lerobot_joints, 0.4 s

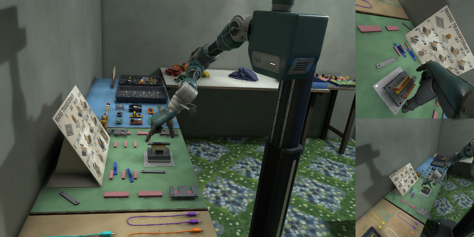R joints -3 61 -41 124 2 -67 63, 368 -252 105, -4 -18 -98, 100 -6 -3, 71, tips 15 -12 123, 15 105 124, 6 43 74, -10 40 66, -21 39 60. Torso joints 869. Base. Camera 897 803 644, -47 -81 -35, -88 48 7
{"j1.pos": -2.8, "j2.pos": 60.6, "j3.pos": -41.1, "j4.pos": 124.4, "j5.pos": 2.5, "j6.pos": -66.9, "j7.pos": 62.8, "grip.pos": 74, "thumb_x.pos": 15.1, "thumb_y.pos": -11.7, "thumb_z.pos": 123.2, "index_x.pos": 15.0, "index_y.pos": 105.4, "index_z.pos": 123.7, "middle_x.pos": 6.4, "middle_y.pos": 43.3, "middle_z.pos": 74.1, "ring_x.pos": -10.0, "ring_y.pos": 40.5, "ring_z.pos": 65.7, "little_x.pos": -21.2, "little_y.pos": 38.9, "little_z.pos": 59.7, "t1.pos": 868.8, "forward.pos": 0.0, "left.pos": 0.0, "turn_left.pos": 0.0}

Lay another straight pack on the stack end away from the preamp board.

{"j1.pos": -2.5, "j2.pos": 54.9, "j3.pos": -40.3, "j4.pos": 124.4, "j5.pos": -1.5, "j6.pos": -78.0, "j7.pos": 67.4, "grip.pos": 74, "thumb_x.pos": 15.1, "thumb_y.pos": -11.9, "thumb_z.pos": 123.2, "index_x.pos": 15.0, "index_y.pos": 105.6, "index_z.pos": 123.6, "middle_x.pos": 6.4, "middle_y.pos": 43.9, "middle_z.pos": 73.8, "ring_x.pos": -10.0, "ring_y.pos": 40.6, "ring_z.pos": 65.7, "little_x.pos": -20.9, "little_y.pos": 38.8, "little_z.pos": 59.7, "t1.pos": 868.8, "forward.pos": 0.0, "left.pos": -0.1, "turn_left.pos": 0.0}
